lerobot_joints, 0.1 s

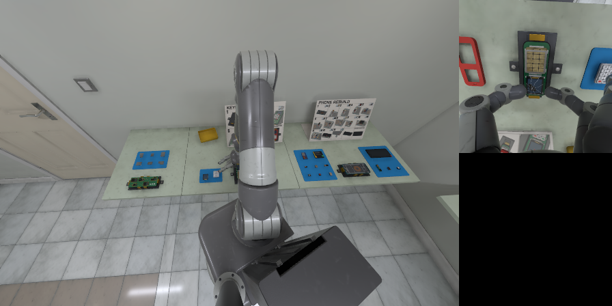R joints 24 41 0 129 -10 11 -85, 412 -167 54, -1 -2 -100, 42 91 -2, 31, tips 0 -28 158, 30 124 157, 0 26 160, -30 124 157. Torso joints 858. Base. Head -28 55. Camera 4 123 917, 51 -27 -82, -47 -88 0
{"j1.pos": 24.4, "j2.pos": 40.7, "j3.pos": 0.0, "j4.pos": 129.4, "j5.pos": -10.3, "j6.pos": 11.4, "j7.pos": -85.3, "grip.pos": 21, "thumb_x.pos": 0.0, "thumb_y.pos": -28.3, "thumb_z.pos": 158.3, "index_x.pos": 30.3, "index_y.pos": 124.4, "index_z.pos": 157.0, "middle_x.pos": 0.0, "middle_y.pos": 26.4, "middle_z.pos": 160.3, "ring_x.pos": -30.3, "ring_y.pos": 124.3, "ring_z.pos": 156.9, "t1.pos": 858.1, "forward.pos": 0.0, "left.pos": 0.0, "turn_left.pos": 0.0, "pan.pos": -28.0, "tilt.pos": 55.0}

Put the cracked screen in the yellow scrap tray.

{"j1.pos": 24.3, "j2.pos": 41.9, "j3.pos": -0.1, "j4.pos": 128.9, "j5.pos": -10.1, "j6.pos": 10.5, "j7.pos": -84.9, "grip.pos": 21, "thumb_x.pos": 0.0, "thumb_y.pos": -28.1, "thumb_z.pos": 158.3, "index_x.pos": 30.3, "index_y.pos": 124.3, "index_z.pos": 157.2, "middle_x.pos": 0.0, "middle_y.pos": 26.5, "middle_z.pos": 160.2, "ring_x.pos": -30.3, "ring_y.pos": 124.2, "ring_z.pos": 157.1, "t1.pos": 858.1, "forward.pos": 0.2, "left.pos": 0.0, "turn_left.pos": 0.0, "pan.pos": -28.0, "tilt.pos": 55.0}
